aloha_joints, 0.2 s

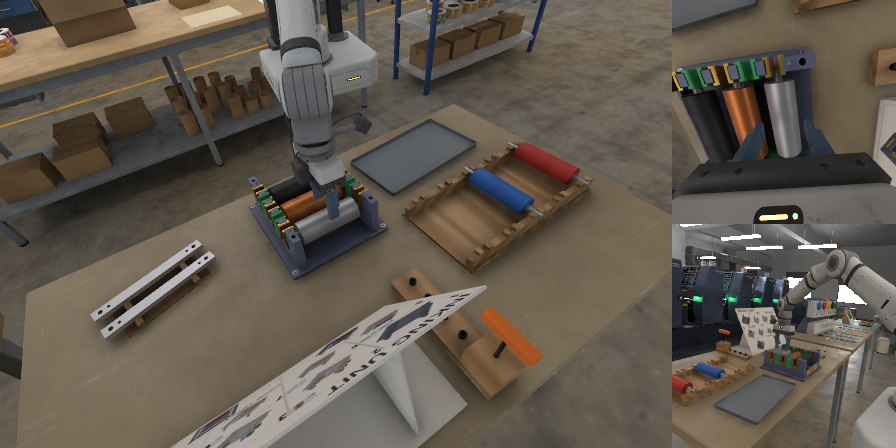R joints 14 52 71 1 57 -113, 706 -165 101, -1 1 -100, 99 13 -1, 56. Torso joints 568. Base. Camera 1176 -272 552, -66 17 -73, 35 93 -9
[0.253, 0.905, 1.245, 0.010, 1.002, -1.964, 0.51, 0.568, 0.000, 0.000, 0.000]

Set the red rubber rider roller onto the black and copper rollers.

[0.207, 0.866, 1.248, 0.028, 1.049, -1.796, 0.51, 0.568, 0.000, 0.000, 0.000]
